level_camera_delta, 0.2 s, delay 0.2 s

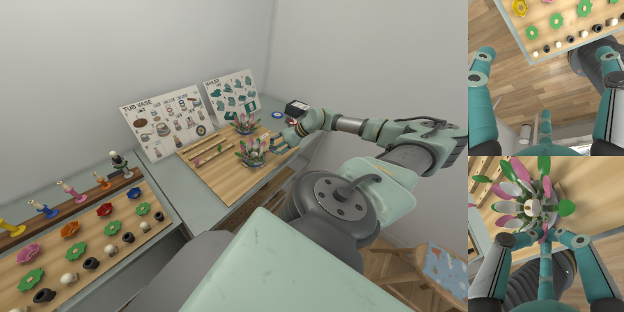R 190 504 559, -53 82 22, 77 57 -29, 3, tips 0 -12 146, 6 4 145, -7 4 145. L -622 274 -5, 0 100 0, 63 0 78, 142, tips 0 82 147, 71 -41 147, -71 -41 147. Base. Head -51 45. Camera 614, 0 70 71, 100 0 0

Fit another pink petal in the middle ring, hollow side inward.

R497508500500500500497t500513493i493489494m510490493 L500500499 B500500500
